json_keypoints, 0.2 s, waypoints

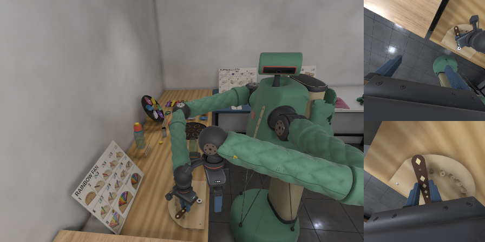R 646 395 63, 0 0 -100, 69 -72 0, 24. L 556 616 382, 0 0 -100, 0 -100 0, 110. Base. Camera 668 1115 934, -5 -88 -47, -99 9 -7
{"right": {"points": [645.4, 395.2, 182.6, 630.8, 410.8, 62.5, 660.9, 379.2, 62.7]}, "left": {"points": [556.2, 615.8, 501.7, 556.0, 550.8, 381.8, 556.0, 680.8, 381.7]}, "base": [0.0, 0.0, 0.000]}

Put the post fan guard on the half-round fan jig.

{"right": {"points": [634.9, 389.5, 178.3, 621.3, 403.9, 58.3, 648.5, 374.5, 58.4]}, "left": {"points": [556.4, 616.0, 501.5, 556.4, 551.0, 381.4, 556.4, 681.0, 381.5]}, "base": [0.3, 0.1, 0.001]}
